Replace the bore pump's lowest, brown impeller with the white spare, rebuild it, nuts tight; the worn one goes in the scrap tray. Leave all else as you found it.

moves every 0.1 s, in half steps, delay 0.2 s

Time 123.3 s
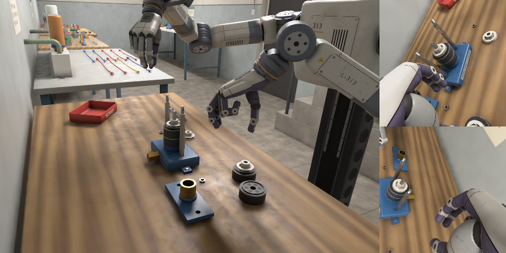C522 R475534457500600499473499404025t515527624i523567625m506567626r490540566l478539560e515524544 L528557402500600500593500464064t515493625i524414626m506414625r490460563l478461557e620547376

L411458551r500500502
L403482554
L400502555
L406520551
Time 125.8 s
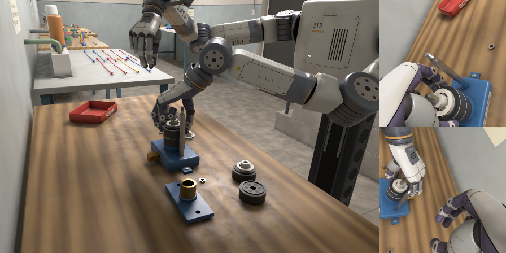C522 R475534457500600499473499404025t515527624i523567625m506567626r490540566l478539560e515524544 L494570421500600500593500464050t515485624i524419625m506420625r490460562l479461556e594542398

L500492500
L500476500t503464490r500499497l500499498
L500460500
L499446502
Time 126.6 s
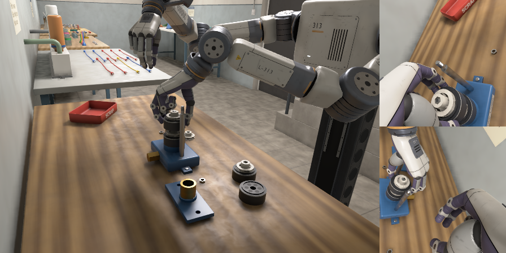C522 R475534457500600499473499404025t515527624i523567625m506567626r490540566l478539560e515524544 L494563421500600499593499464050t516486625i524420626m505421625r490459557l479460552e592539398

L504446500t502466491r500498499
L505434498
L527428494
L566446489
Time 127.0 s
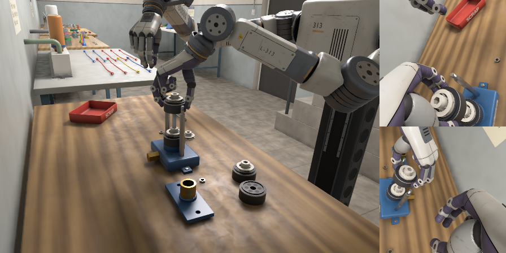C522 R475534457500600499473499404025t515527624i523567625m506567626r490540566l478539560e515524544 L494551421500600500593500464050t514486624i524421625m506421625r490458556l478459551e591533397

L599474484
L611504480
L602536481
L582570485e577562457
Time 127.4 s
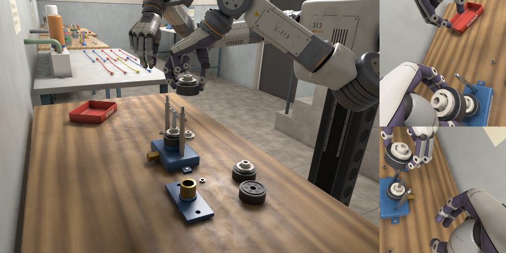C522 R475534458500600499473499404025t515527624i523567625m506567626r490540566l478539560e515524544 L505540419499600499593500464050t514486624i524421625m506421625r490457556l478459551e595532390

L563596490e574564471
L549608493
L539612495
L533614495t504465491i498518497m500517495
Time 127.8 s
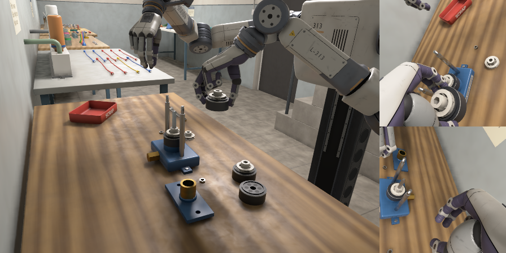C522 R475534457500600499473499404025t515527624i523567625m506567626r490540566l478539560e515524544 L522551416499600499593500464050t514486624i524421625m506421625r490457556l478459551e610544381

L524610495
L514602497
L504584500
L502562501
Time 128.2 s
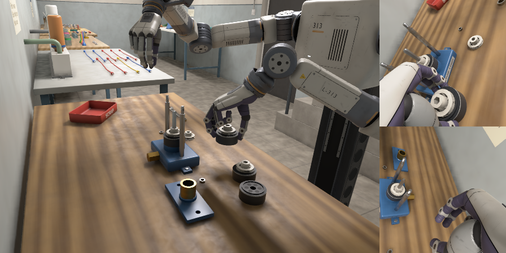C522 R475534457500600499473499404025t515527624i523567625m506567626r490540566l478539560e515524544 L529574415500600500593500464050t515486625i524421625m506421625r490457556l478459551e622556381

L500538500
Lt502464490
hold
hold
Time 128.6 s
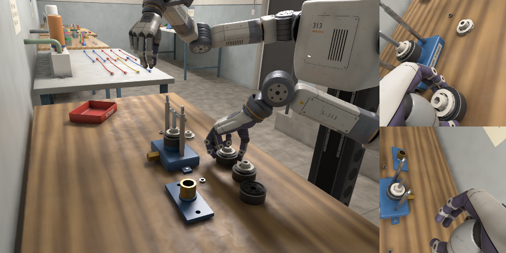C522 R475534457500600499473499404025t515527624i523567625m506567626r490540566l478539560e515524544 L529587415500600500593500464050t516486625i524421625m506421625r490457556l478459551e627561383

Lt502472494i498514498m500513497
L500498500t500490499i499505500m500505499
L500496500t500501500i500499500m500499500
L500490500t500503500i500497500m500497500
L500470500t500504500i500495500m500495500
